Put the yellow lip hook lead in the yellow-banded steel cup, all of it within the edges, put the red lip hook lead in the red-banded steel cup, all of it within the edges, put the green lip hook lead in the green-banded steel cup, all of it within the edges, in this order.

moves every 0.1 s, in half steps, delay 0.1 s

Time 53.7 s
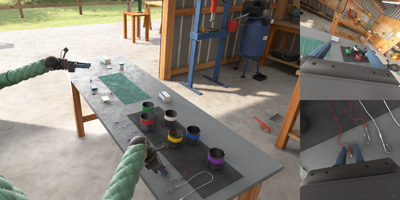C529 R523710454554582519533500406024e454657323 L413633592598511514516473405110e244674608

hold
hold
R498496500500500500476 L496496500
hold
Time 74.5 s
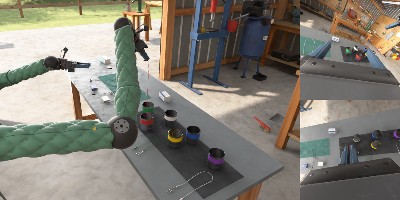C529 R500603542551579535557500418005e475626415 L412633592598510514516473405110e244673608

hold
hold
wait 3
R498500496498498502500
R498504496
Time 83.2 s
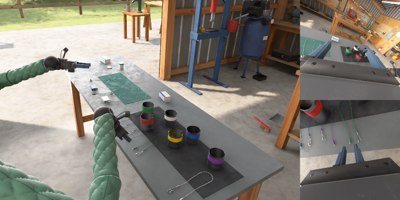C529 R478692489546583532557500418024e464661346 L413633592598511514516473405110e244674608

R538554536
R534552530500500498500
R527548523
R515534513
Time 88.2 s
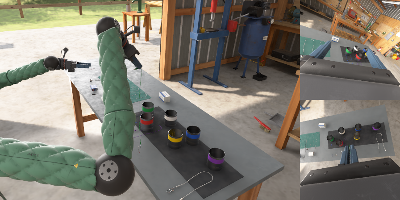C529 R491592487552578536558500418005e475622366 L413633592598510514516473405110e244673607

R502420532506500494500
R502432540506500494500
R502438546506500494500 L498498500
R503454554504500494500
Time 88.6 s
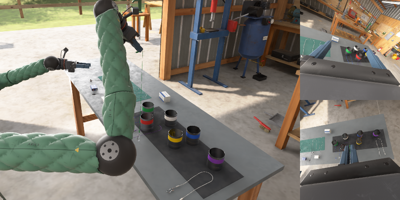C529 R492576494555574539558500418005e476613375 L413633592598511514516473405110e244674608

R503470564
R504484572502500496500
R506492580
R508498588
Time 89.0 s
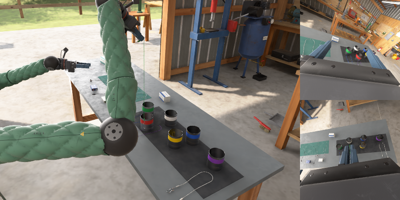C529 R493569508557571540558500418005e476608389 L412633592598511514516473405110e244674608

R509498596
R509498600502500498500
R507496602
R509496602
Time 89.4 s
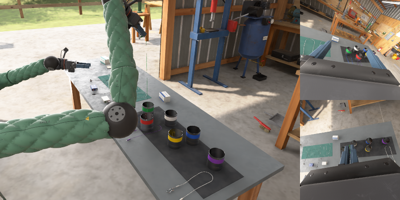C529 R496569529558571541558500418005e475605406 L413633592598511514516473405110e244674608

R509496600502500498500
R509496592
R508496584
R508496574 L500496494
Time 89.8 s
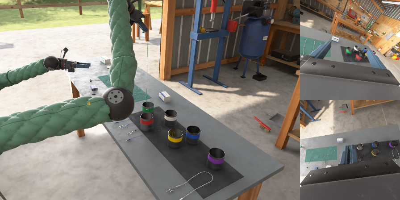C529 R498569551558570541558500418005e471602425 L412633592598510514516473405110e244674608

R507496566504500498500
R507496558
R504498548
R504496540
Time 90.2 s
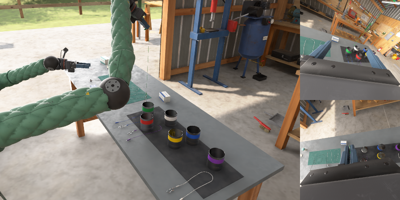C529 R500569565559570541557500418005e467599438 L412633592598510514516473405110e244674608

R504496534
R503496526
R501496516
R500496508
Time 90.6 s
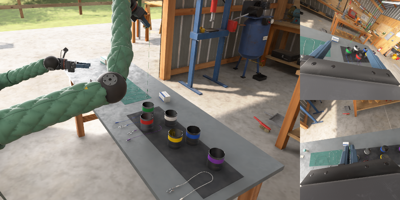C529 R501569575559569542558500418005e464597445 L412633592598510514516473405110e244674608

hold
hold
hold
hold
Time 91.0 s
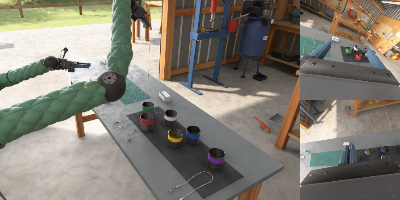C529 R501569577559569542558500418005e463597446 L412633592598510514516473405110e244674608

hold
hold
R500498494
hold
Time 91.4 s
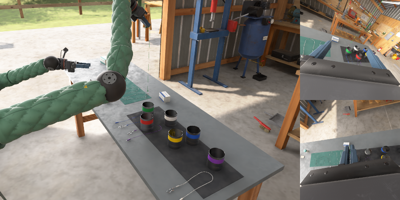C529 R501569577559569542558500418005e463597446 L412633592598510514516473405110e244674608

hold
hold
hold
hold
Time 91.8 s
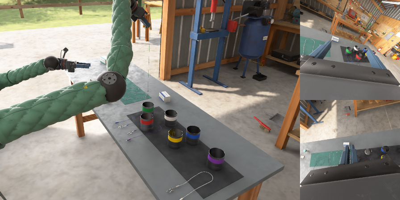C529 R501569576559569542558500418005e463597446 L412633592598510514516473405110e244674608

hold
hold
hold
hold
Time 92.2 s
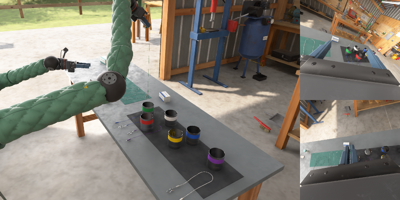C529 R501569576559569542558500418005e463597446 L412633592598510514516473405110e244674608

hold
hold
hold
hold
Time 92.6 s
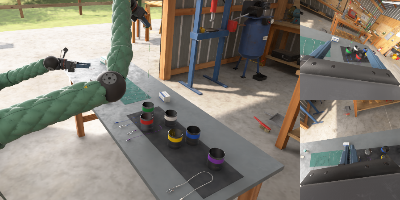C529 R501569576559569542558500418005e463597446 L412633592598510514516473405110e244674608

hold
hold
hold
hold
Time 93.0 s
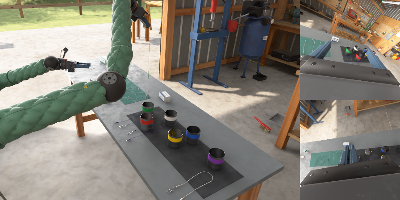C529 R501569576559569542558500418005e463597446 L412633592598510514516473405110e244674608

hold
hold
hold
hold
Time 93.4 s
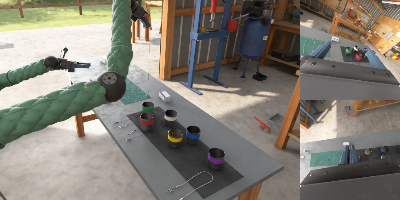C529 R501569576559569542558500418005e463597446 L412633592598510514516473405110e244674608

hold
hold
hold
hold
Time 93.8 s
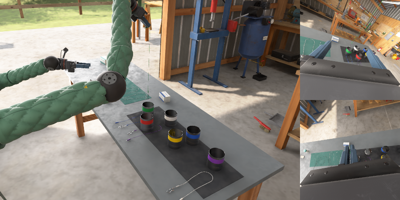C529 R501569576559569542558500418005e463597446 L412633592598510514516473405110e244674608

hold
hold
hold
hold
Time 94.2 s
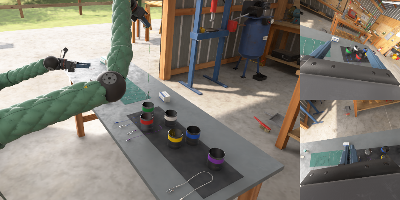C529 R501569576559569542558500418005e463597446 L412633592598510514516473405110e244674608

hold
hold
hold
hold
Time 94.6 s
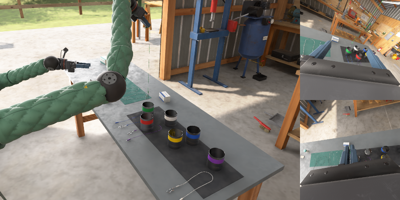C529 R501569576559569542558500418005e463597446 L412633592598510514516473405110e244674608

hold
hold
hold
hold
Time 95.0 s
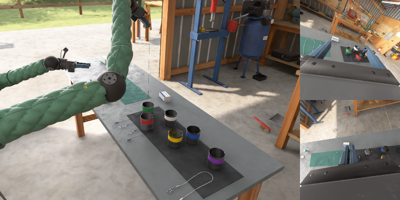C529 R501569576559569542558500418005e463597446 L412633592598510514516473405110e244674608

hold
hold
hold
hold
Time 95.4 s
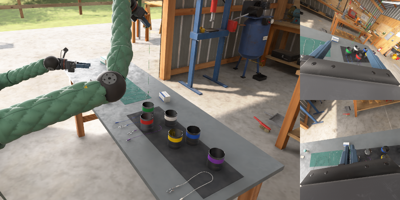C529 R501569576559569542558500418005e463597446 L412633592598510514516473405110e244674608

hold
hold
hold
hold
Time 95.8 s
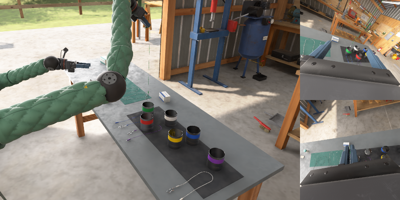C529 R501569576559569542558500418005e463597446 L412633592598510514516473405110e244674608

hold
hold
hold
hold
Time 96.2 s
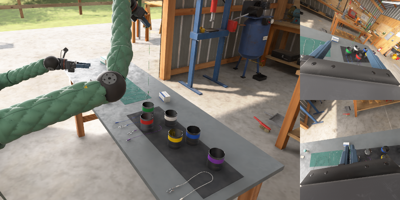C529 R501569576559569542558500418005e463597446 L412633592598510514516473405110e244674608

hold
hold
hold
hold
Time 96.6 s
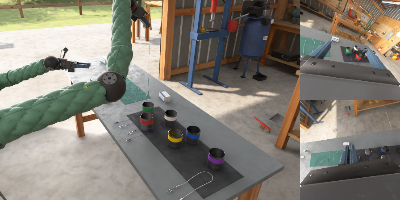C529 R501569576559569542558500418005e463597446 L412633592598510514516473405110e244674608

hold
hold
hold
hold
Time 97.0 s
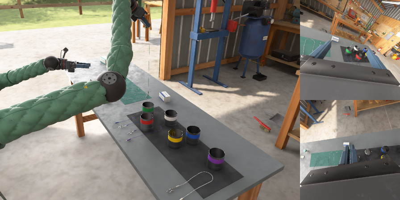C529 R501569576559569542558500418005e463597446 L412633592598510514516473405110e244674608

hold
hold
hold
hold
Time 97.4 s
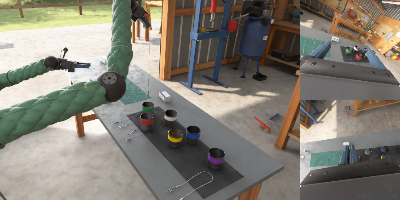C529 R501569576559569542558500418005e463597446 L412633592598510514516473405110e244674608

hold
R500516496500498500500
R500536494498498500500
R496556490496500504500
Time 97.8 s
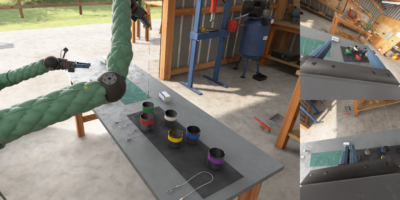C529 R501570576559569542558500419005e463598445 L412633592598510514516473405110e244674608

R487564485496500506500
R477566479496500506500
R471564475496500506500
R473558477496500506500
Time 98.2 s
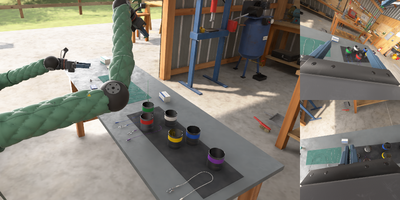C529 R498584574556572540558500419005e466606442 L412633592598511514516473405110e244674608

R481550483496500504500
R498536498498500504500
R519524511 L500498498
R537516524498500502500
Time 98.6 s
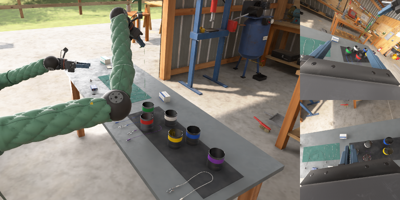C529 R495595572554575539558500419005e468613439 L412633592598510514516473405110e244674608

R550512532
R548510530
R539508522e486498535
R521504511500500500500e489496523
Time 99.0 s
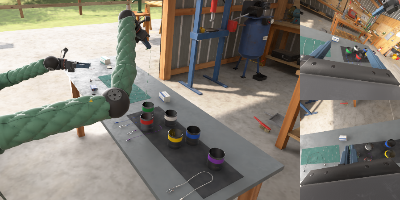C529 R504599578553576537558500419005e466613444 L412633592598511514516473405110e244674608

R504502498
R496502492
R496504492
R494504492
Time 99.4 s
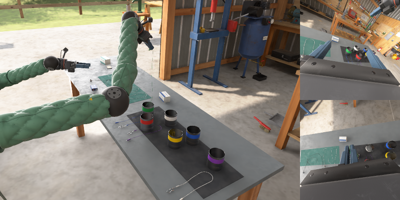C529 R506601580553576537558499419005e466612445 L412633592598510514516473405110e244673608

R492504492500500502500
R489504489
R487502487
R485502485
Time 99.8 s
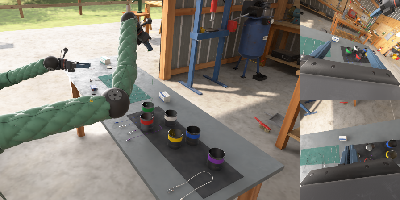C529 R505602579553576537558500419005e467614444 L412633592598511514516473405110e244673608

R483502487
R490502491
hold
hold
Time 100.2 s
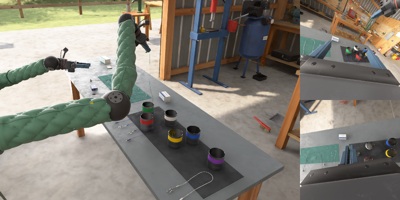C529 R502603577553576537558500419005e467615442 L412633592598510514516473405110e244673608

R500496496
hold
hold
hold
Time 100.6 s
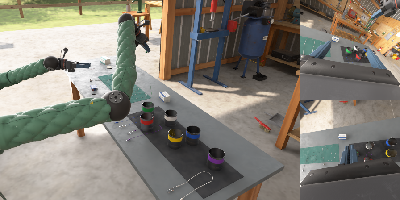C529 R502603577553577537558500419005e467615442 L412633592598510514516473405110e244673608

R500494496
hold
R500496496
hold
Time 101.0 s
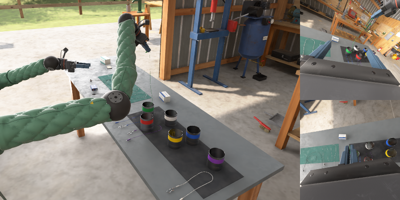C529 R502603577553577537558500419005e467615442 L412633592598510514516473405110e244673608

hold
hold
hold
hold
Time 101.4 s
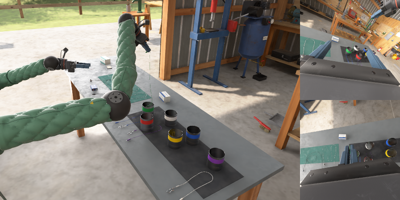C529 R502603577553577537558500419005e467615442 L412633592598510514516473405110e244673608

R490502499498500502500
R480506501
R476510501
R478512501500500502500
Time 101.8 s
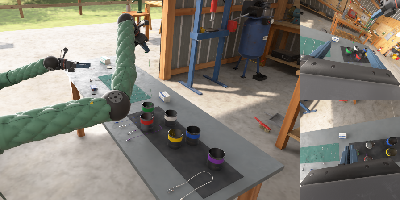C529 R501604577552577537558500419005e467615443 L412633592598510514516473405110e244673608

R488512499
R494512496
R498516494
R498520494
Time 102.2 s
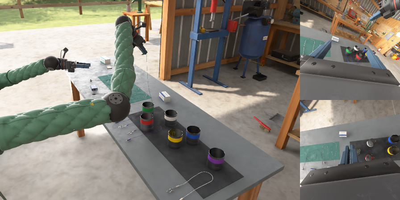C529 R497607578551578537558500419005e467617443 L412633592598510514516473405110e244673608

R498524494
R500526496
R506528496
R510534494
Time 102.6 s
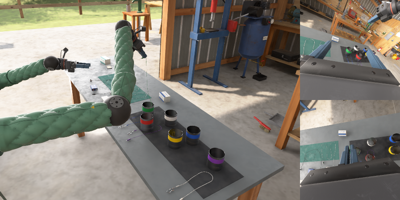C529 R497613578551578536558500419005e468621441 L412633592598510514516473405110e244673608

R512542491
R512550491
R512558491
R512568493
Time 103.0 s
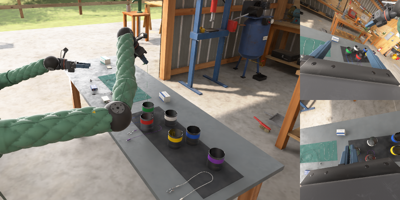C529 R499622577551578536558500419005e469626439 L412633592598510514516473405110e244673608

R508578494
R502582496
R498588496
R498586496
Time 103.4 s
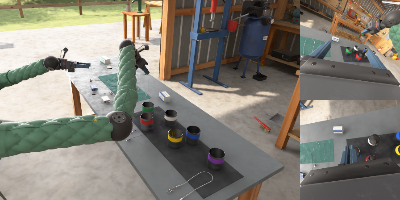C529 R501639576551578536558500419005e469635436 L412633592598510514516473405110e244673608

R500586496500500502500
R500588498498500502500
R502590498496500506500
R504590500494500508500
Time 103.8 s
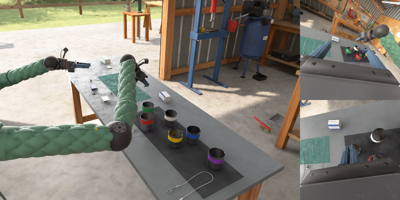C529 R501659576550578536558500419005e469645433 L412633592598510514516473405110e244673608

R506590502493500510500
R508590504493500510500
R510588505493500510500
R512578507494500508500
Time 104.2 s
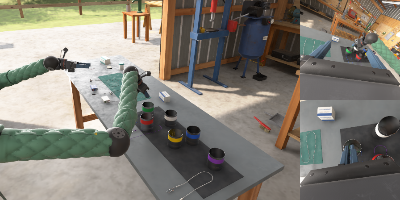C529 R502677577545583532558500418005e467653435 L412633592598511514516473405110e244673608

R510566503496500506500
R508550502
R504534502
R502520500
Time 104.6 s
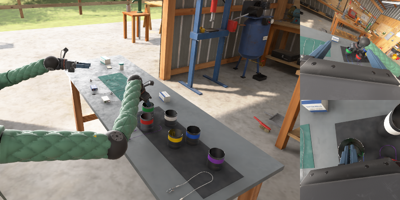C529 R505694579541587529558500419005e464659438 L412633592598511514516473405110e244673608

R502508498
hold
hold
hold
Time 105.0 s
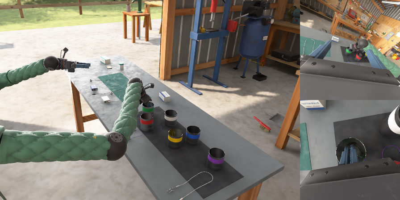C529 R505698579541587529558500419005e463660438 L412633592598510514516473405110e244673608

hold
R500496498500500500510
hold
hold
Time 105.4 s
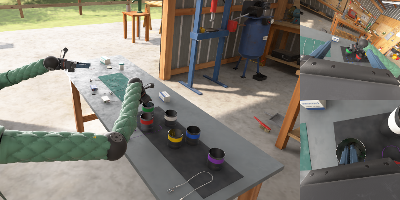C529 R505698579541587529558500419005e463660438 L412633592598510514516473405110e244673608

hold
R498494496
R498486496
R500476498
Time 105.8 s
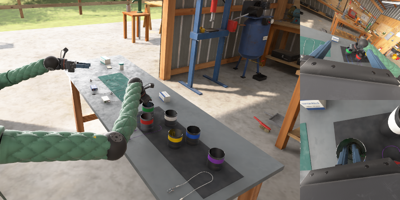C529 R505697579541587529558500419015e463660438 L412633592598510514516473405110e244673608

R500456498
R498436496
R492416490
R483404483e508460506
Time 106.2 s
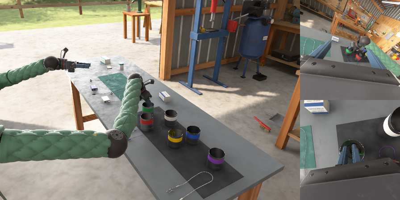C529 R505689579541587529558500419015e464657438 L412633592598510514516473405110e244673608

R471404475e510460500
R462412470
R462422470
R469436476
